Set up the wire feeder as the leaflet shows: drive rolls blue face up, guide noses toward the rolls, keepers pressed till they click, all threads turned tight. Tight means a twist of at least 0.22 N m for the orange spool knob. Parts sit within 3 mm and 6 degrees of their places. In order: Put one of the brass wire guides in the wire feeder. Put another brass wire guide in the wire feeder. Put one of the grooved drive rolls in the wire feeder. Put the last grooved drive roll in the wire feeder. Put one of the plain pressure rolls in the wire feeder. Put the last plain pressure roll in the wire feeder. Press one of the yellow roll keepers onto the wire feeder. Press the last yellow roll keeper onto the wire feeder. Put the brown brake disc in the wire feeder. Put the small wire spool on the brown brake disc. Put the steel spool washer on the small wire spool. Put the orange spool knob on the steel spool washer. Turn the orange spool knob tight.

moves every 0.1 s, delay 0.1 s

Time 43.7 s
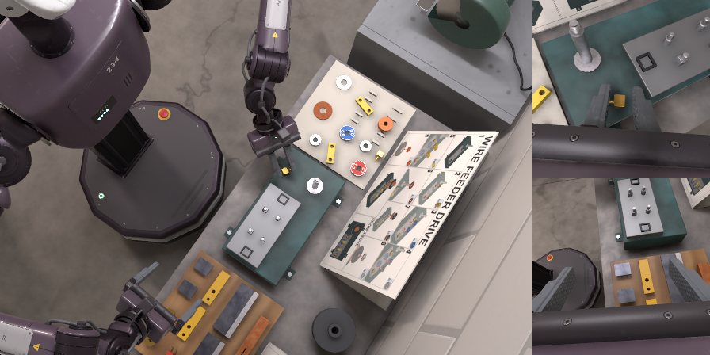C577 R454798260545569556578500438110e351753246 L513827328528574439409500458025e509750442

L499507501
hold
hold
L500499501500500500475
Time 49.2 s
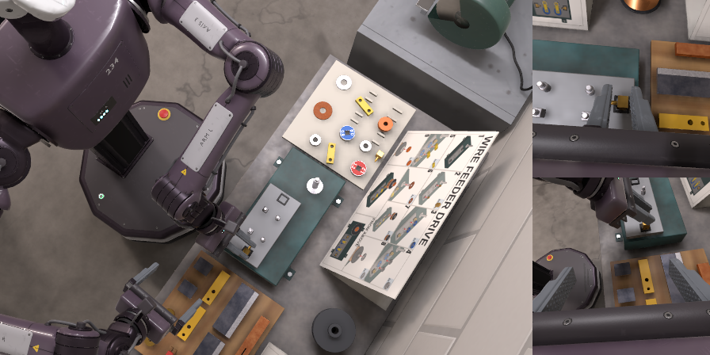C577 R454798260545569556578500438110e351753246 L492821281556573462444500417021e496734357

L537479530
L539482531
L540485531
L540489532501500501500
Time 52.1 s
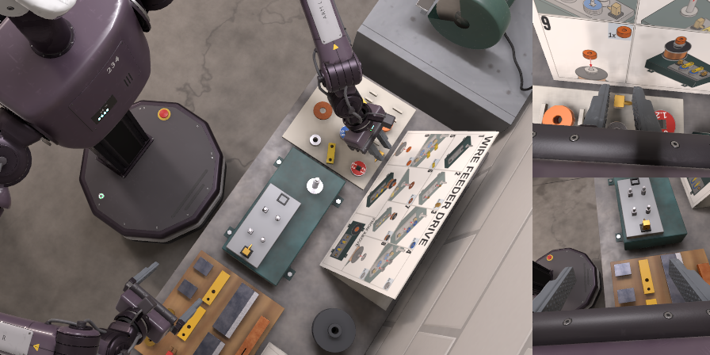C577 R454798261545569556578500438110e351753246 L574834342554577465445500416026e514742429

L499512502
L499506501
hold
hold
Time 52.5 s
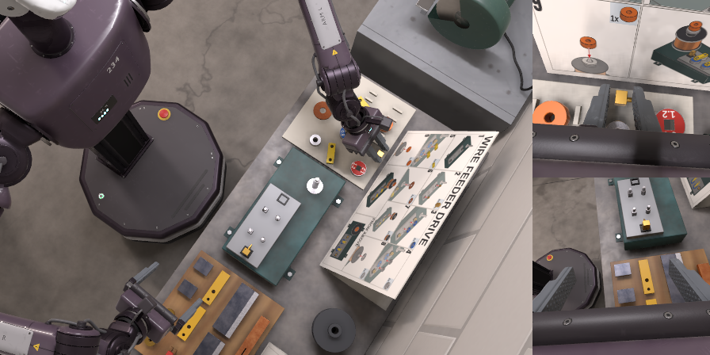C577 R454798261545569556578500438110e351753246 L574840342554577465446500416026e514745427

L499499501500500500474
hold
hold
hold
hold
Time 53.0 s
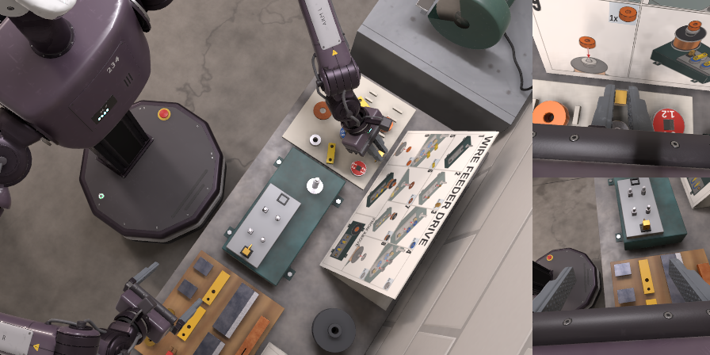C577 R454798261545569556578500438110e351753246 L574840342554577465446500416013e514745427

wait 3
L500490501
L499478501
L496465499
L492456497e497481506
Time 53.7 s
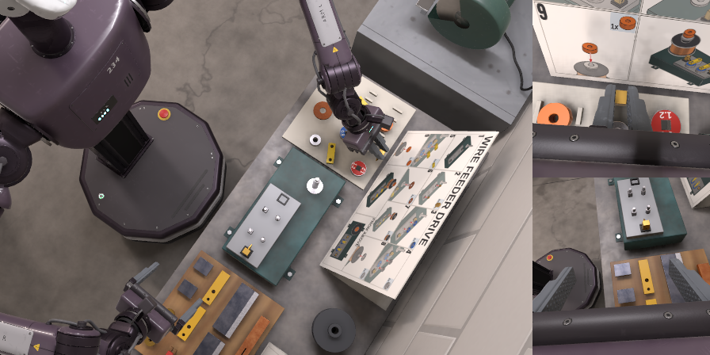C577 R454798261545569556578500438110e351753246 L574835342554577465446500416013e514743429

L485453493
L478454490
L473456488
L470458485501501500500
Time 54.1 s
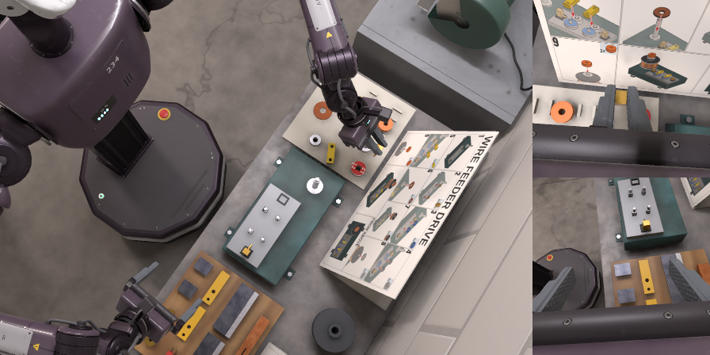C577 R454798261545569556578500438110e351753246 L568816339554576465446500416013e512735433

L465465482
L459474480e502484482
L455483478e503484476
L453492477500501500500e504488470
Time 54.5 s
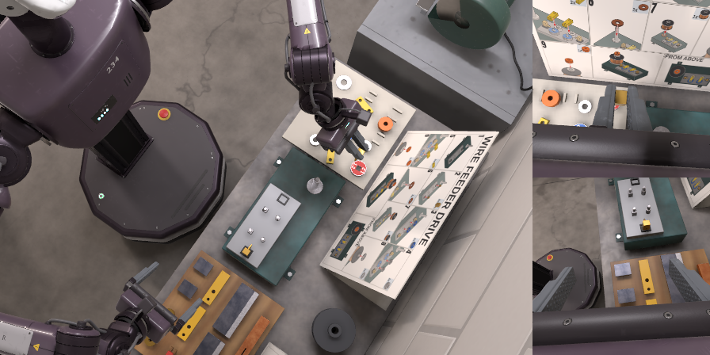C577 R454798261545569556578500438110e351753246 L553800332554577465445500416013e512728429

L452501477e504491465
L453508478
L455516479
L459524480
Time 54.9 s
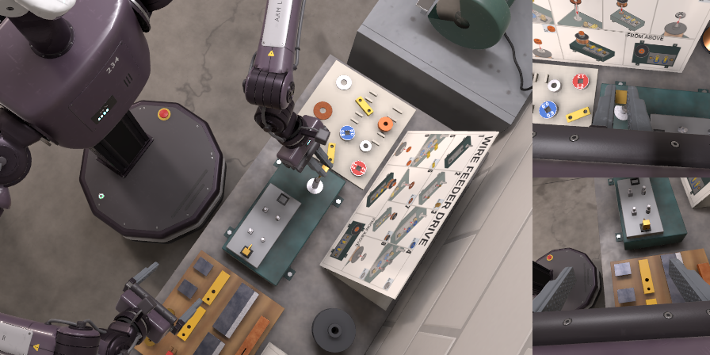C577 R454798260545569556578500438110e351753246 L532800321554577464444500417013e514724415

L464532483
L470535487500501500500
L478531491e499515473
L485526495e498512479
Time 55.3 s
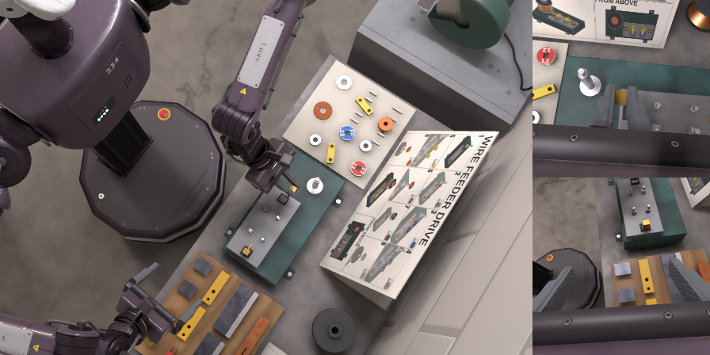C577 R454798260545569556578500438110e351753246 L516814313553577464444501417013e514729396

L492522499
L497518501
L500509501
L500502501
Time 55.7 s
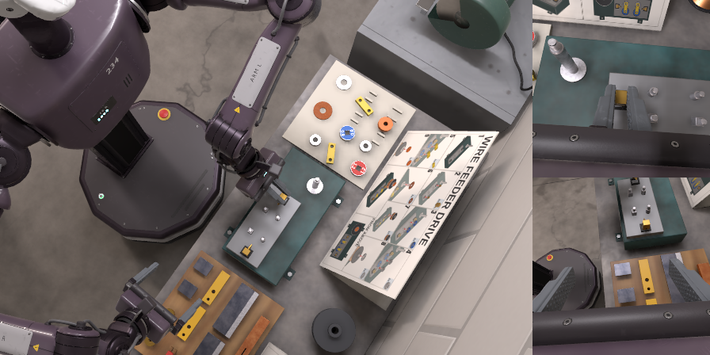C577 R454798260545569556578500438110e351753246 L512824311553577464444501417013e513734390

hold
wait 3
L500499502
hold
hold
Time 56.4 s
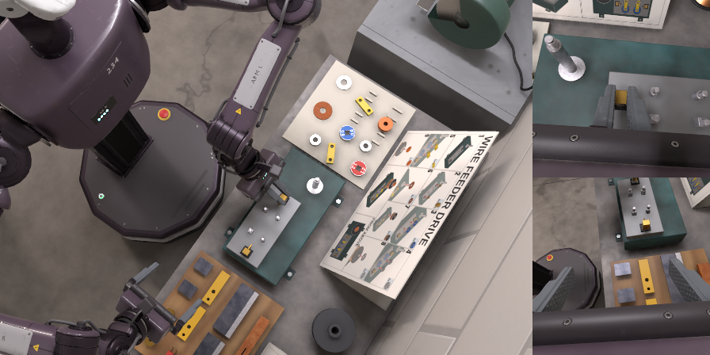C577 R454798260545569556578500438110e351753246 L512825311553577464444500417013e514734390

hold
L499500502499500500500
L499502502
L500503502
L500503501
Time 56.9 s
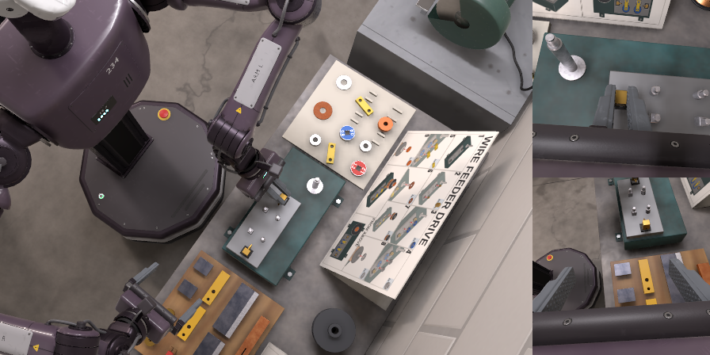C577 R454798260545569556578500438110e351753246 L512825312553576464444500417013e514735390

L500504501
L499504501
L499503502
hold
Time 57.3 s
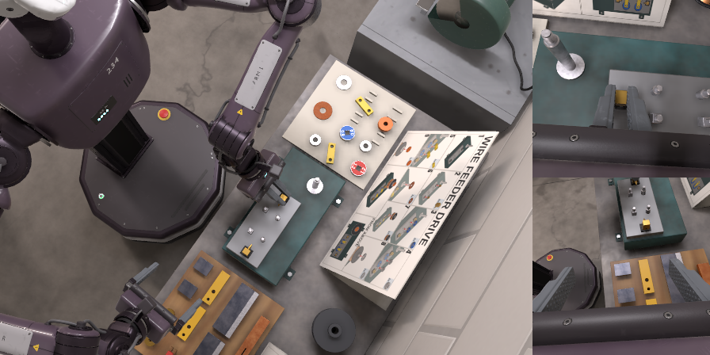C577 R454798260545569556578500438110e351753246 L512827311553576464444500417013e514736390

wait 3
L500500501500500500510
L500500501500500500508
hold
hold
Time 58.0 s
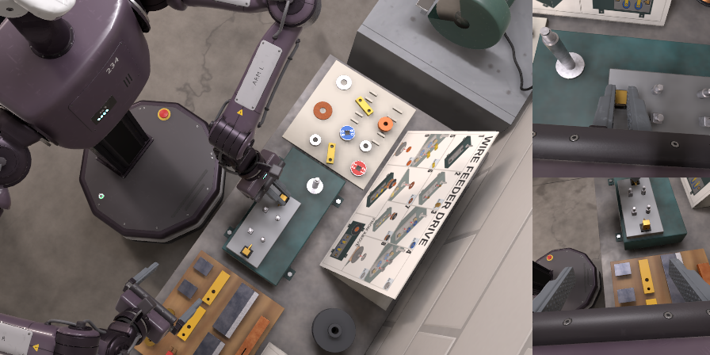C577 R454798260545569556578500438110e351753246 L512828312553576463444500417013e514736390

hold
hold
hold
hold
L499490502
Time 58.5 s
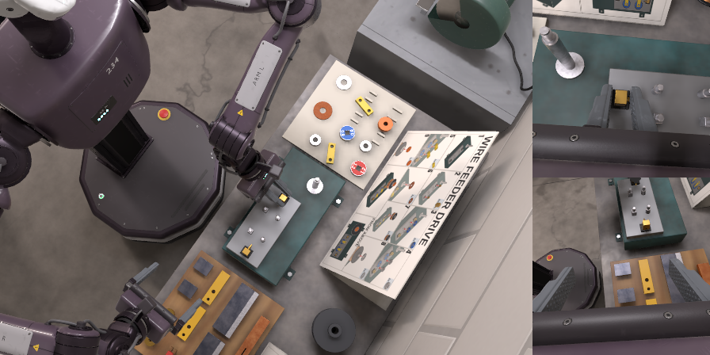C577 R454798260545569556578500438110e351753246 L512828312553576464444500417021e514736390

L501480503499500500531
L508473510499498500500
L516469519500495499500
L523470527500492499500e501484526
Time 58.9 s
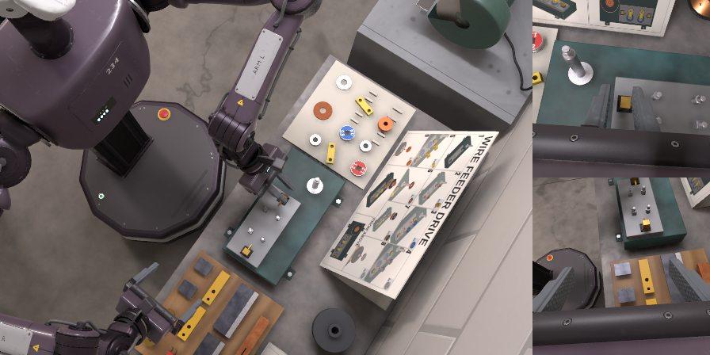C577 R454798260545569556578500438110e351753246 L515819314554576464445499416032e514733394

L528474532500490499500e500484529
L532480536500490499500
L534487538500490498500
L534495539499489498500
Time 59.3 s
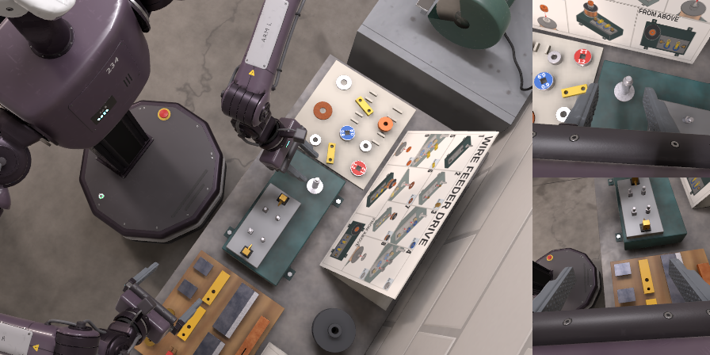C577 R454798260545569556578500438110e351753246 L528808329560575472458500409052e514726407

L534503539499489499500
L533513537500490499500e498509527
L530522535500490498500e499511518
L527528531499489498500
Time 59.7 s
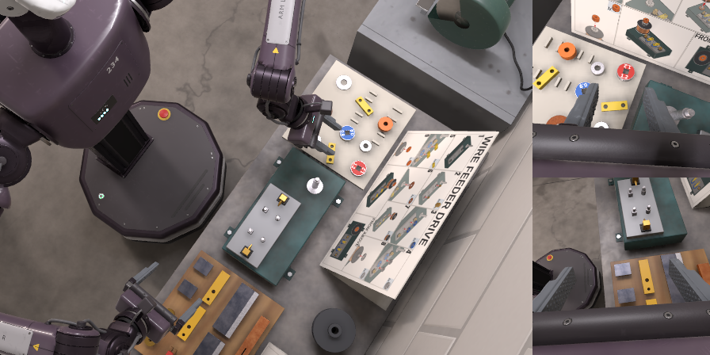C577 R454798261545569556578500438110e351753246 L543812345565574482473500404052e514729423

L523532528499490498500
L519531523500492499500
L514527518500494499500
L508521511500496499500e500518503
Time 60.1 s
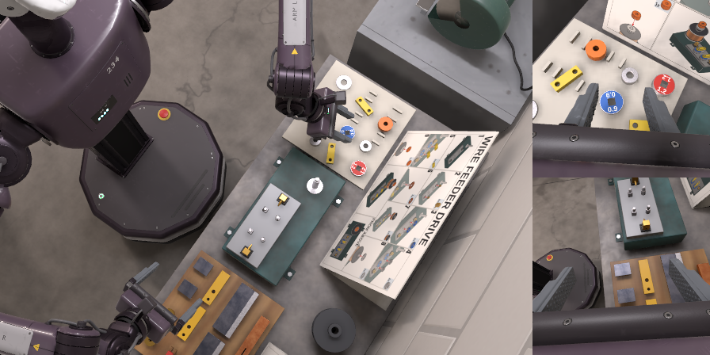C577 R454798261545569556578500438110e351753246 L553826356568572491487500401052e514736427

L502516505e501515501
L499509502
hold
hold
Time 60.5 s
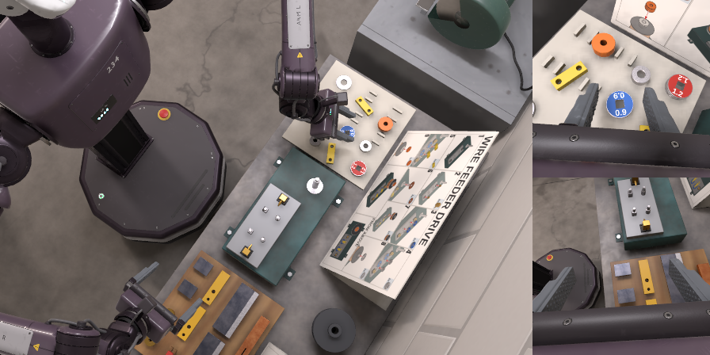C577 R454798261545569556578500438110e351752246 L554832358569572493489500401052e514741428

hold
L500499501
hold
L500503501
L500510501
L499515500499499500500
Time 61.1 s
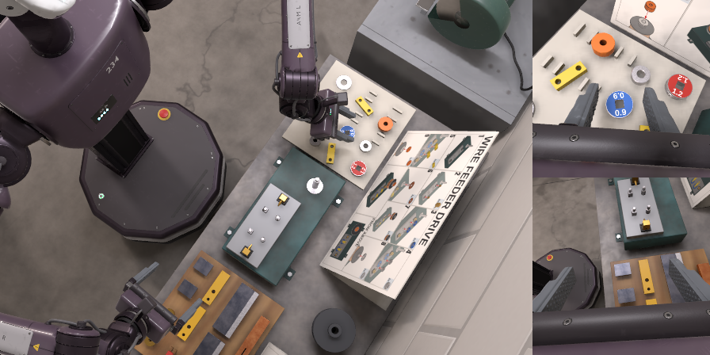C577 R454798261545569556578500438110e351752246 L554833358569572493489500401052e514742428

L500517500
L500516501
L499513501
L499509501
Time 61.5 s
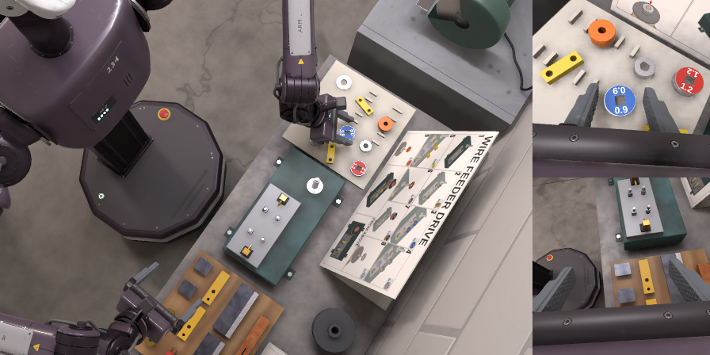C577 R454798260545569556578500438110e351752246 L555840358569572493490499400052e515744426

L499504501
hold
hold
L500499501500500500475
hold
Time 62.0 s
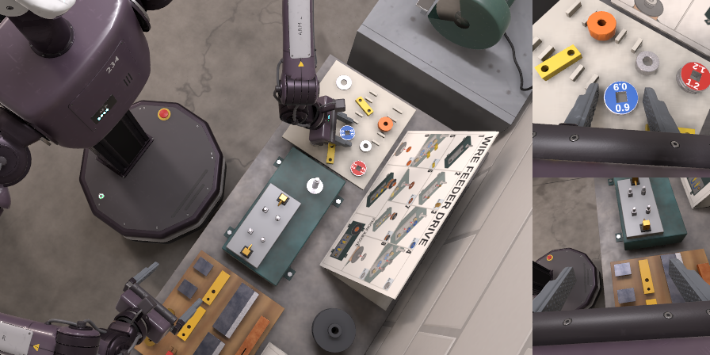C577 R454798261545569556578500438110e351752246 L555842358569572493490499400052e515745425

hold
hold
hold
hold
hold
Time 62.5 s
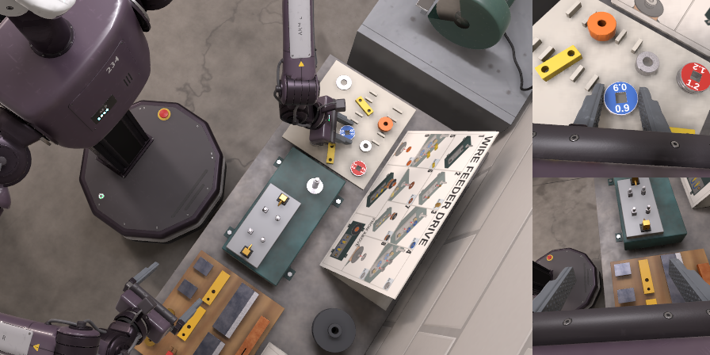C577 R454798261545569556578500438110e351752246 L555842358569572493490499400039e515745425

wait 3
L499490500
L496481498500501500500
L488474489500505500500
L479471480500508500500e500488494
L473469473500510500500e503487487
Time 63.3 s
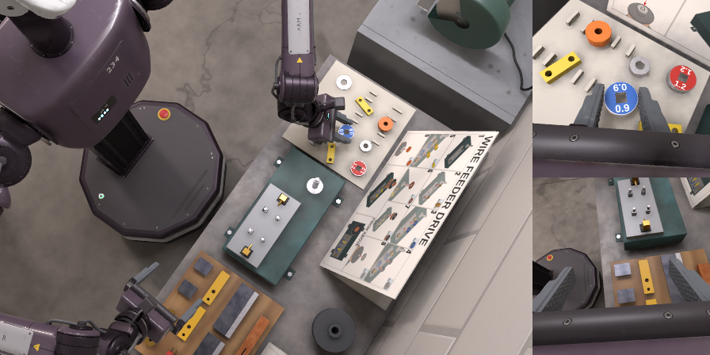C577 R454798261545569556578500438110e351752246 L552835355569572490487499401039e514743427

L470470470500512500500e503488486
L468471468500513500500e502488484
L467473468500513500500e503490480
L465478467500513500500e503492475
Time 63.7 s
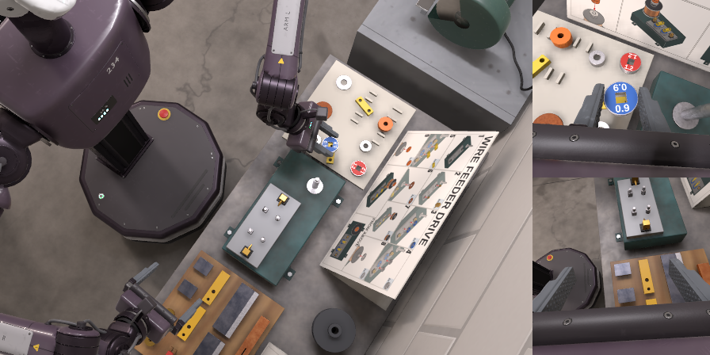C577 R454798260545569556578500438110e351753246 L539822342566572478469499405039e515737422

L464484466500513499500e502493471
L463491464500513500500e501495468
L462497463500513500500e500499465
L462504464500513500500e499504465
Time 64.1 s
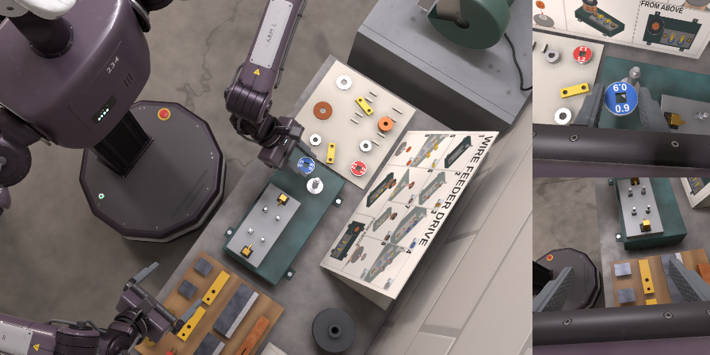C577 R454798260545569556578500438110e351753246 L524815326560572466451500413039e516734409

L463509465499513500500e498507467
L466511468499512500500e496506471
L470511473500510500500
L479511482500507500500
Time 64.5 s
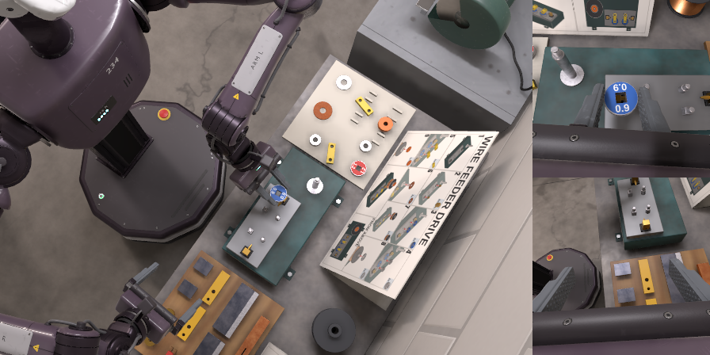C577 R454798260545569556578500438110e351753246 L508819310553572455435500424039e515736394

L488510491499504500500
L495506498
hold
hold
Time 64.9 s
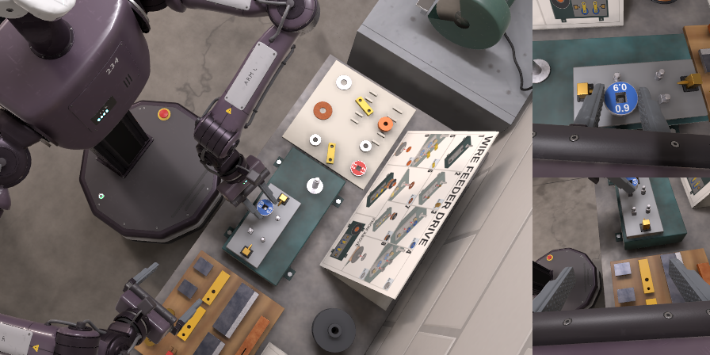C577 R454798260545569556578500438110e351753246 L501823305550572451430500429039e514739388

hold
hold
L500499501500501501500
L500500501501502501500
L500501501
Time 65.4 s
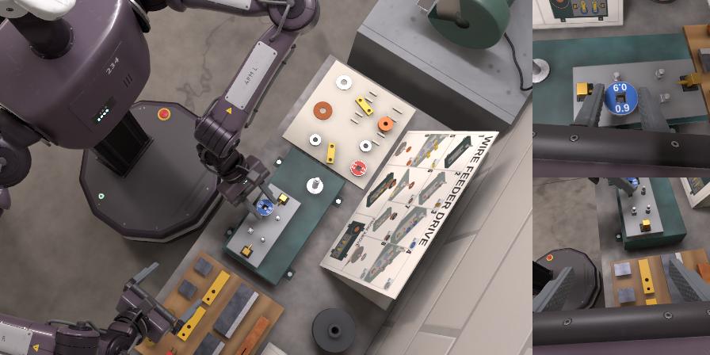C577 R454798260545569556578500438110e351753246 L502823304549572451429499429039e514738389

L500503501
L499504501
L499503502
L499503502
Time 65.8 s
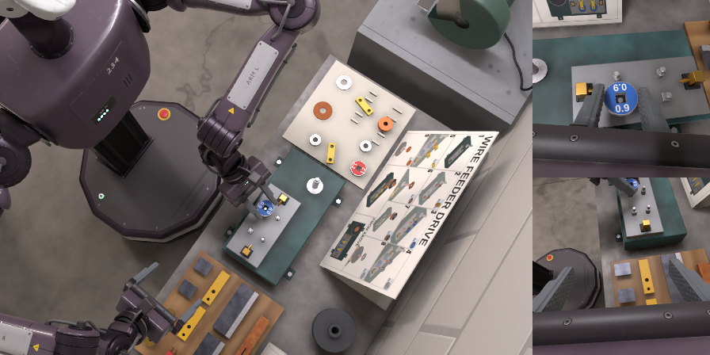C577 R454798260545569556578500438110e351753246 L502825304548573451429500430039e514739389

L500504502
L500504501
L499503501
L499503501
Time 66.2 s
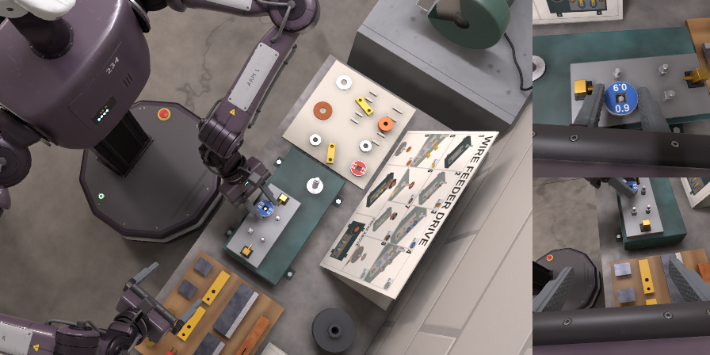C577 R454798260545569556578500438110e351753246 L502827304548573451429500430039e514740389

L499504501
L499504502
L499503502
L499504501
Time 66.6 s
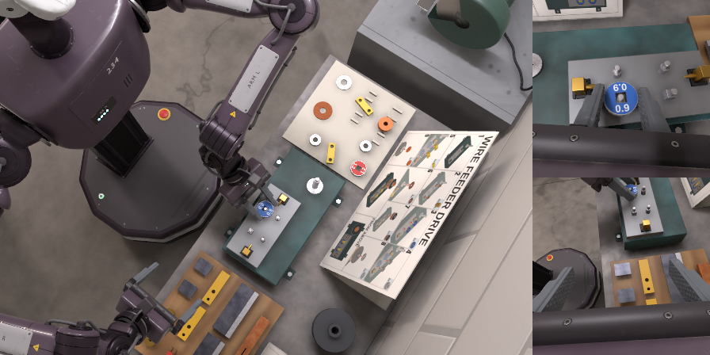C577 R454798260545569556578500438110e351753246 L501829304548573451429500430039e514741388

L499504501
hold
hold
L500500502500500500510
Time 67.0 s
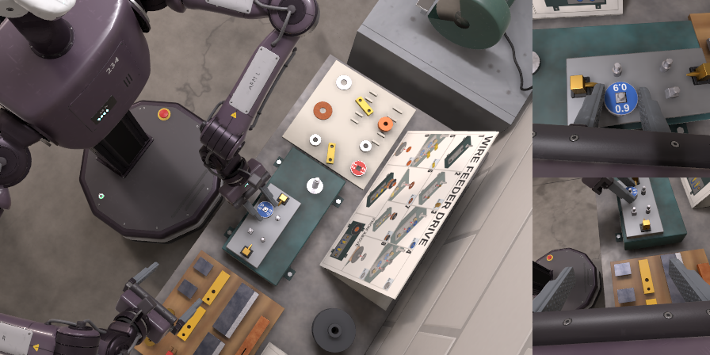C577 R454798260545569556578500438110e351753246 L501830304548573451429500430039e514742388

L500500502500500500508
hold
hold
hold
hold
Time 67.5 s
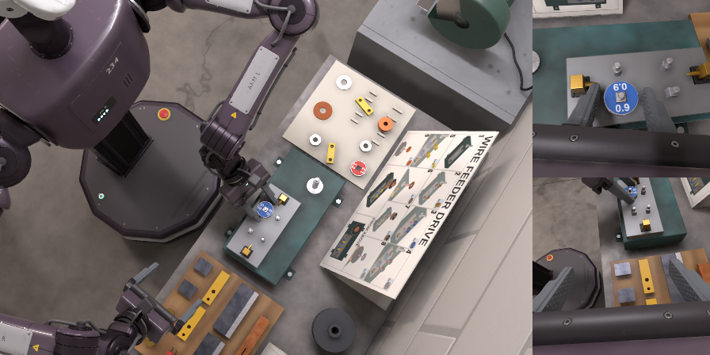C577 R454798260545569556578500438110e351753246 L501830305548573451429500430048e514742388

L499495501
L499486501
L502475502499500500505
L506464504e501479511
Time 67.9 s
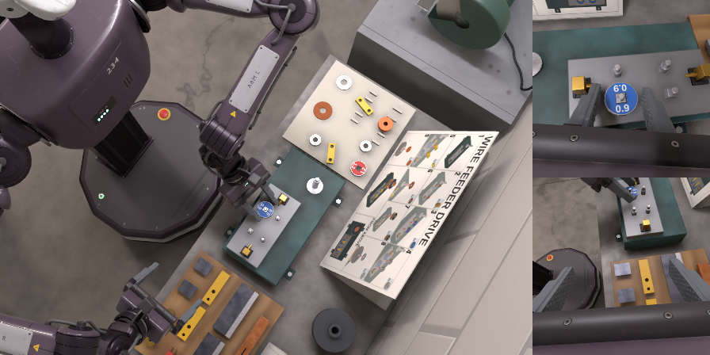C577 R454798260545569556578500438110e351753246 L501828304548573451429500430047e514741389

L513459507500501500500
L521459512500501499500
L528463516500501499500
L534467518
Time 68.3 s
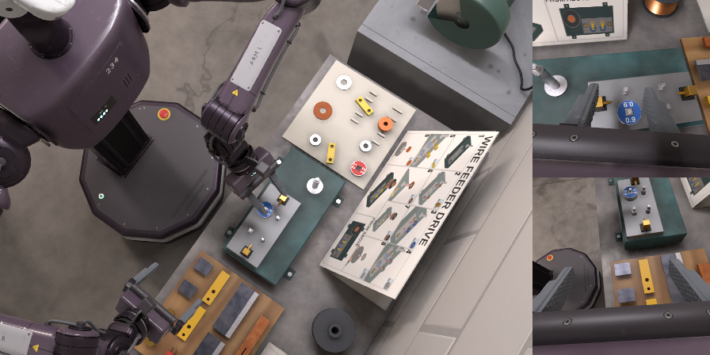C577 R454798260545569556578500438110e351753246 L507811307548572450428500430052e515732399

L539474519499501500500
L541482521499502500500
L543491523499502499500e494505544
L545498523e493507537
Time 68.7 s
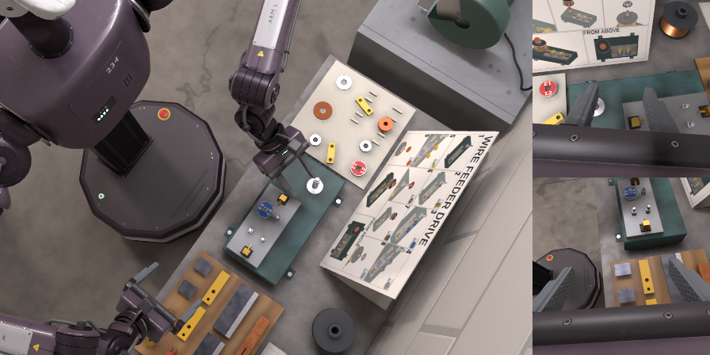C577 R454798260545569556578500438110e351753246 L526799317547571448426500432052e513730425

L544507522499501499500e493512532
L541515522
L537524520500501500500
L532533517500502500500
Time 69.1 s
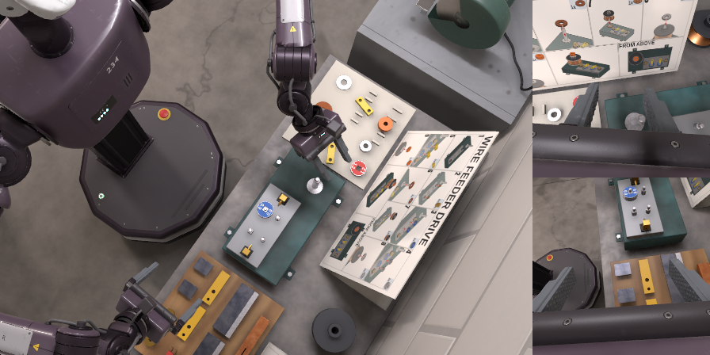C577 R454798260545569556578500438110e351753246 L543802325547571447426500433052e511734435

L527537515499502499500
L523539513
L518535510499501499500
L512530507e503508493
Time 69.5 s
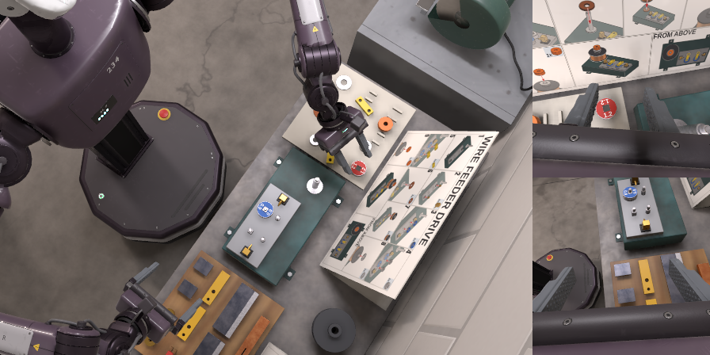C577 R454798261545569556578500438110e351753246 L557819331546570446424500435052e510741439

L506524504
L501518502
L499512501
L499505501
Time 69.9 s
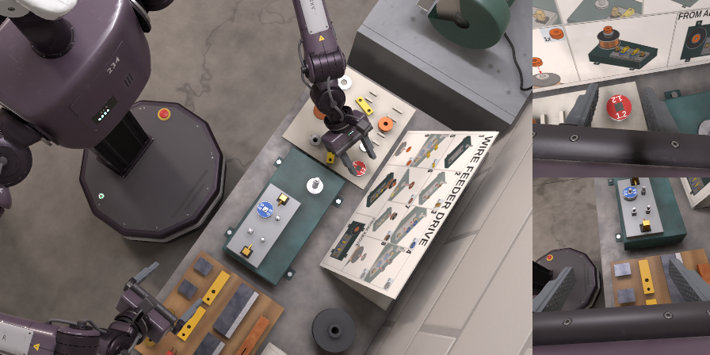C577 R454798261545569556578500438110e351753246 L560830333546570445424500436052e511744436

hold
hold
L499507501
L499514501
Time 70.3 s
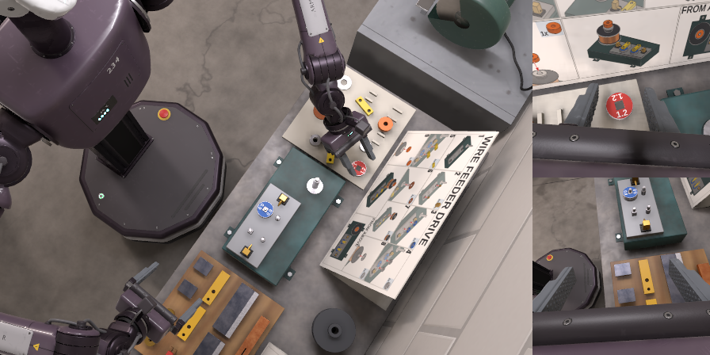C577 R454798261545569556578500438110e351753246 L560832333546570445424500435052e512745436

L499517501500499500500
L499516500
L498515501
L499512501
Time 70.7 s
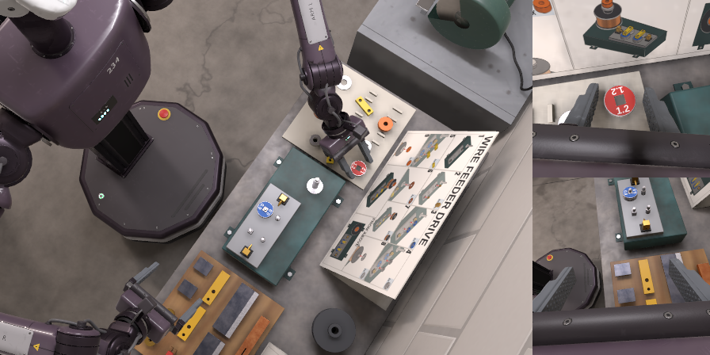C577 R454798261545569556578500438110e351753246 L560840333547570446424500435052e513748433

L499506501
hold
hold
L499499501499500500475
hold
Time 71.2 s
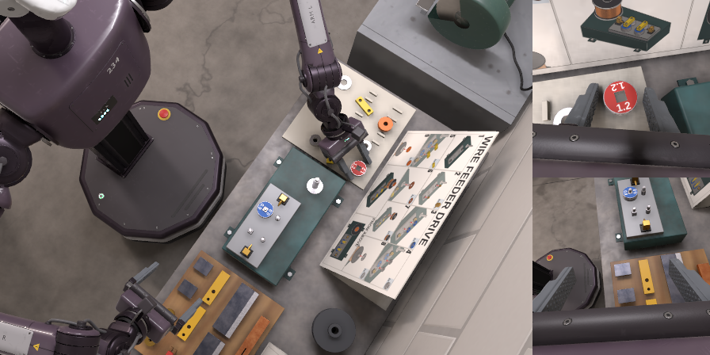C577 R454798261545569556578500438110e351753246 L560842333547570446424500435052e513749432

L500500501500500500500
hold
hold
hold
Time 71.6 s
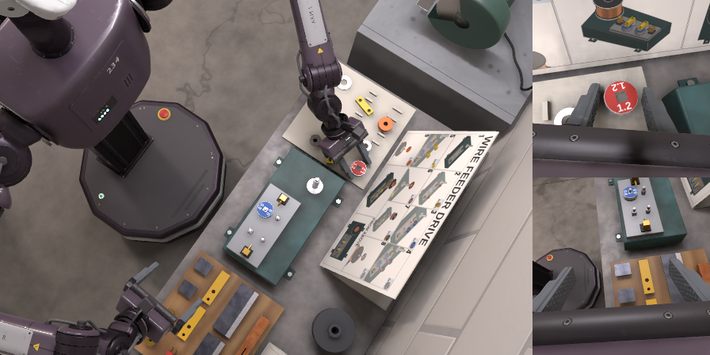C577 R454798261545569556578500438110e351753246 L560842333547569445424500435041e513750433

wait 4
L499499500
hold
hold
hold
L498489501
L497479500499499502500
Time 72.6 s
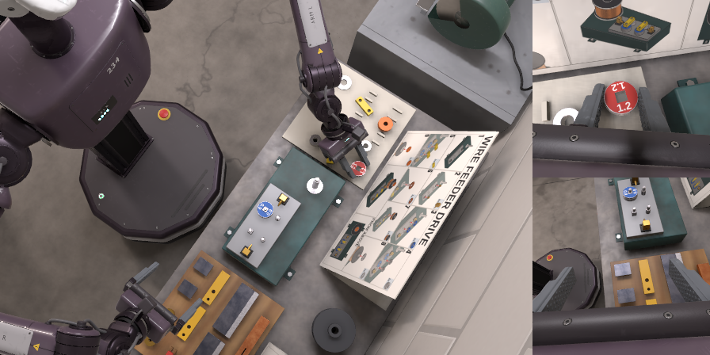C577 R454798261545569556578500438110e351753246 L560842333547570445424500435039e513749433

R500498504503501500500 L492473499498495507500
R502496507506503500500 L486471498497492511500e500486503
R504494509509505499500 L483470496497491514500e500485500
R505493512512507499500 L482471495497491515500
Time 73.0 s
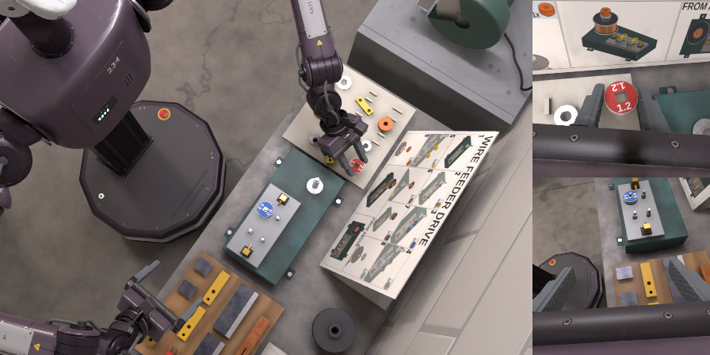C577 R455797262546567558577503436110e351753246 L557832332544572446429491430039e512745436

R507492514514508500500 L481471495496490515500
R508491514515508500500 L481471496496490515500
R508491514516509499500 L482471496496490516500
R508491514516509499500 L482470495496490516500
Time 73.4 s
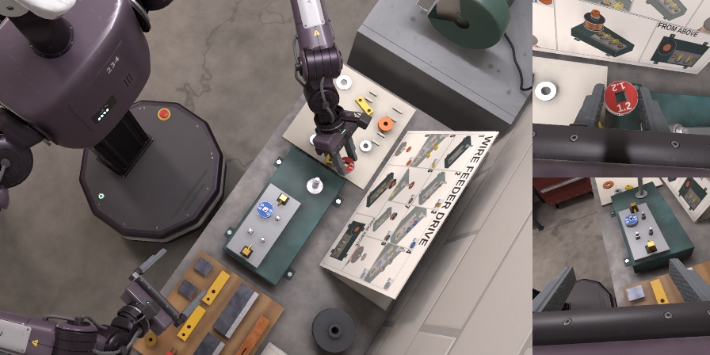C577 R458794267553554565569517430110e347752248 L549819330534578448445472422039e511741437

R507491514515508499500 L481470495496491515500
R507492514515508499500 L481471495496491515500
R507492514516509499500 L481472495496490516500
R508492513516509499500 L481472495496490515500
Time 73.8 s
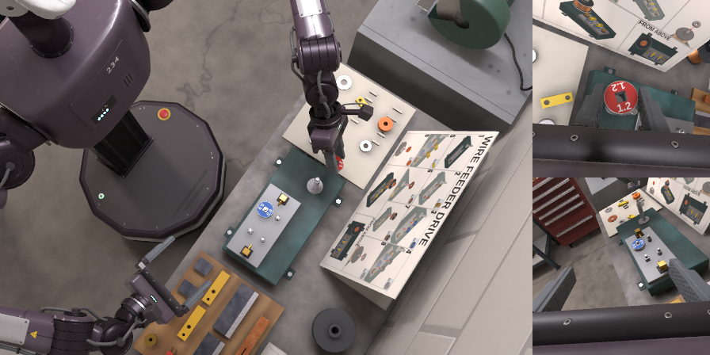C577 R462790273562537569560533427110e343750250 L541806328523582447466456417039e511737437

R508492513515509499500 L480473495496490515500
R508492513515509499460 L480475494496490515500e500492497
R507493513516508499460 L479476494496491515500e500492497
R507494513516508499460 L479477494496491515500
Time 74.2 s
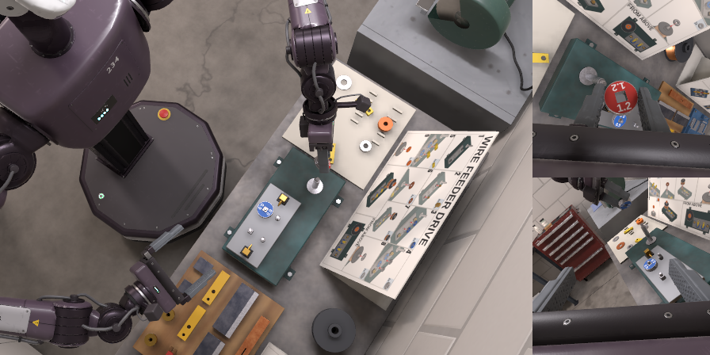C577 R466787278572521566551550430110e340748251 L532795325512582445491445417039e510734437

R508494512515509499500 L478480494496490516500
R508494513515509499460 L477482493496490516500
R508495512515508499471 L476484493496491515500
R508496512516508499500 L475486493495491515500
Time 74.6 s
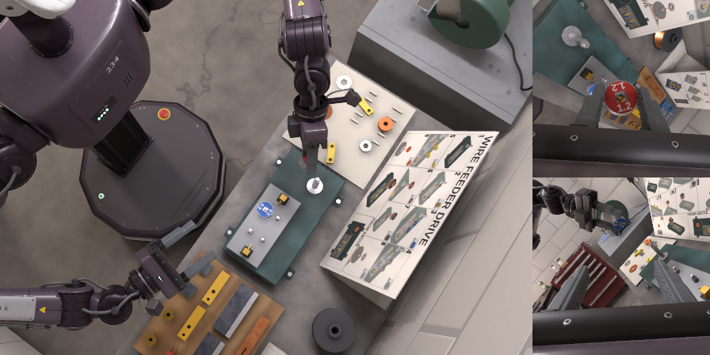C577 R470785284581503558542567439070e341752251 L521785321500580440520441421039e510733437

R508496512516509499500 L474489493495490515500
R507496512515509500500 L473493492496490515500
R507496512515508499500 L471497491496491515500
R507498511515508499500 L470502491496491516500
